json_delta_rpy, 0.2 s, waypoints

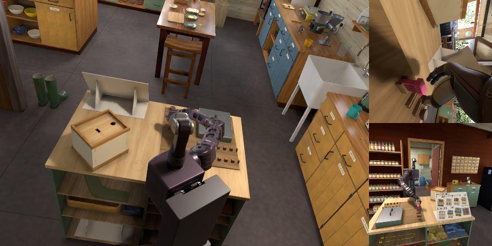R 613 -439 93, 48 -38 -79, 62 79 0, 34, tips 13 16 104, 20 62 105, 5 63 105, -8 34 55, -18 33 50. Base. Camera -471 508 1327, 54 -53 -65, -58 -80 17

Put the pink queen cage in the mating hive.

{"arm": {"position": {"x": 1.0, "y": -1.5, "z": -13.1}, "rotation": {"roll": -0.4, "pitch": -0.1, "yaw": -0.5}, "thumb": {"thumb_x": 0.1, "thumb_y": -0.2, "thumb_z": 0.0}, "index": {"index_x": 0.0, "index_y": 0.2, "index_z": 0.0}, "middle": {"middle_x": -0.1, "middle_y": -0.2, "middle_z": 0.1}, "ring": {"ring_x": 0.1, "ring_y": 0.0, "ring_z": 0.5}, "little": {"little_x": 0.1, "little_y": -0.3, "little_z": 0.1}}, "base": {"forward": 0.1, "left": 0.0, "turn_left": 0.0}}
